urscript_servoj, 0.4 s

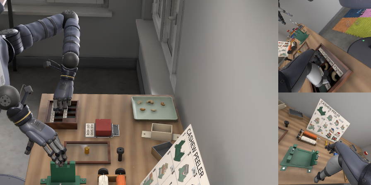R joints 63 70 -27 107 73 -96 25, 503 -403 215, 0 0 -100, 100 0 0, 96, tips 15 -12 123, 21 106 124, 4 106 125, -13 107 122, -28 104 102. L joints 100 63 -110 135 99 -44 -22, 339 122 20, 0 0 -100, -5 100 0, 16, tips 17 -25 107, 17 -68 108, 7 -43 69, -10 -41 60, -22 -40 54. Torso joints 553. Base. Camera 988 -1451 1121, -17 85 -51, 97 23 6
servoj([1.1036, 1.2248, -0.4651, 1.8722, 1.2780, -1.6794, 0.4391]) # right
rq_move(0) # right
set_thumb([0.015, -0.012, 0.123]) # right
set_index([0.021, 0.106, 0.124]) # right
set_middle([0.004, 0.106, 0.125]) # right
set_ring([-0.013, 0.107, 0.122]) # right
set_little([-0.028, 0.104, 0.102]) # right
servoj([1.7517, 1.0990, -1.9268, 2.3608, 1.7232, -0.7595, -0.3856]) # left
rq_move(213) # left
set_thumb([0.017, -0.025, 0.107]) # left
set_index([0.017, -0.068, 0.108]) # left
set_middle([0.007, -0.043, 0.069]) # left
set_ring([-0.010, -0.041, 0.060]) # left
set_little([-0.022, -0.040, 0.054]) # left
set_torso([0.553])
set_base([0.000, 0.000, 0.0000])

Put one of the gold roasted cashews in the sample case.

servoj([1.7811, 1.1054, -1.8934, 2.3543, 1.7797, -0.7958, -0.3945]) # left
rq_move(215) # left
set_index([0.017, -0.069, 0.108]) # left
set_middle([0.007, -0.043, 0.074]) # left
set_ring([-0.010, -0.040, 0.065]) # left
set_little([-0.021, -0.039, 0.059]) # left
set_base([0.000, 0.000, 0.0002])
